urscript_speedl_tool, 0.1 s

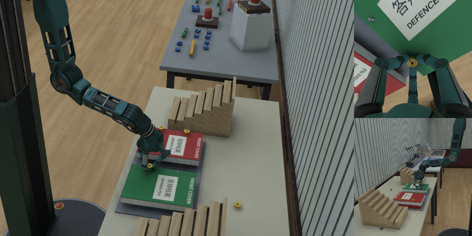R -41 1082 1241, -2 100 0, -98 -2 -21, 19, tips 0 -19 152, 15 8 152, -15 9 152. Base. Camera 1900, 3 57 82, 100 -6 0

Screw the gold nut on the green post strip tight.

speedl(in_tool([0.003, 0.001, -0.003, 0.01, 0.00, 1.20]), a=5)
rq_move(248)
set_thumb([0.000, -0.011, 0.000])
set_index([0.000, 0.000, 0.000])
set_middle([0.000, 0.000, 0.000])
set_base([0.000, 0.000, 0.00])
